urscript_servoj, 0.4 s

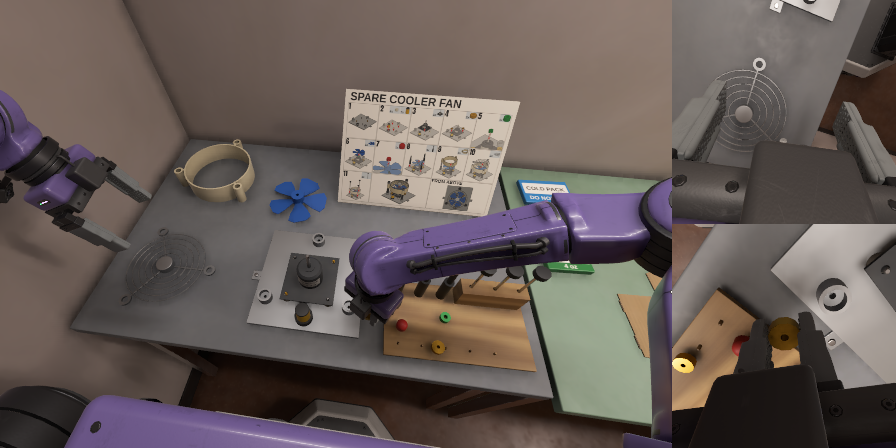R joints 101 22 62 119 -70 -77 -29, 348 -27 75, -1 -1 -100, 57 82 -1, 26. L joints 151 104 49 116 -27 -127 -12, 381 396 273, 6 -37 -93, -99 -17 1, 94. Torso joints 774. Base. Head 8 54. Camera 123 10 681, 58 8 -81, 13 -99 0
servoj([1.7592, 0.3753, 1.0895, 2.0705, -1.2244, -1.3432, -0.5026]) # right
rq_move(185) # right
servoj([2.6295, 1.8084, 0.8620, 2.0238, -0.4737, -2.2222, -0.2148]) # left
rq_move(0) # left
set_torso([0.774])
set_base([0.000, 0.000, 0.0000])
set_head([0.1343, 0.9418])

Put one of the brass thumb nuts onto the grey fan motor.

servoj([1.6485, 0.1735, 1.2447, 1.8908, -1.1588, -1.4939, -1.3471]) # right
rq_move(206) # right
servoj([2.6284, 1.8019, 0.8711, 2.0202, -0.4605, -2.2292, -0.2076]) # left
set_torso([0.771])
